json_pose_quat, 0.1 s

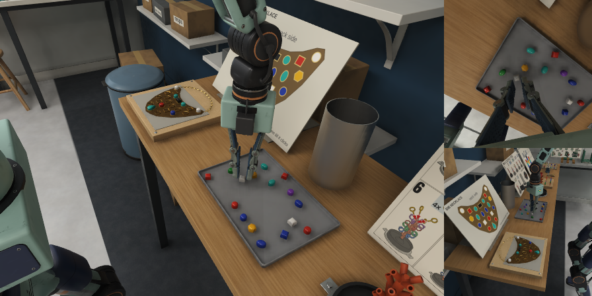R 471 -21 47, 0 -1 -100, 70 -71 0, 17. Base. Camera 163 -380 489, 44 64 -63, 83 -56 2
{"arm": {"position": [0.471, -0.021, 0.047], "rotation": [0.003, 0.925, 0.380, -0.003], "gripper": 0.017}, "base": [0.000, 0.000, 0.000]}

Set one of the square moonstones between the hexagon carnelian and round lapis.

{"arm": {"position": [0.471, -0.020, 0.045], "rotation": [0.002, 0.925, 0.380, 0.000]}}
